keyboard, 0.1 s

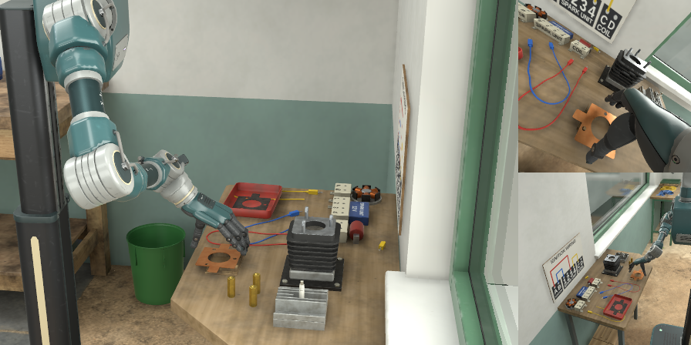R -88 783 1596, 9 99 12, 98 -7 -17, 96, tips 15 -13 123, 21 106 124, 4 106 125, -13 107 122, -28 104 102. Base. Camera 829, 0 36 93, 100 0 0

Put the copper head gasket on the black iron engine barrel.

> f6
